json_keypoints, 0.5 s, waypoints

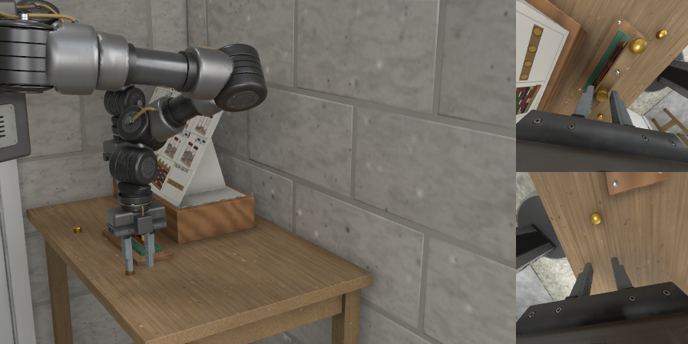R 326 -231 55, 0 0 -100, 91 -42 0, 34. L 501 -44 144, 0 0 -100, -100 9 0, 30. Camera -582 -1118 589, 81 53 -26, 54 -84 -1
{"right": {"points": [326.3, -231.3, 175.0, 301.4, -220.2, 55.0, 350.7, -242.8, 54.9]}, "left": {"points": [501.0, -44.1, 264.3, 475.9, -41.7, 144.3, 525.8, -46.1, 144.2]}}

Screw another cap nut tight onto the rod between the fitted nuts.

{"right": {"points": [326.1, -231.4, 174.8, 301.2, -220.3, 54.8, 350.5, -242.8, 54.7]}, "left": {"points": [500.4, -44.7, 266.2, 490.3, -66.7, 146.0, 511.1, -21.2, 146.4]}}
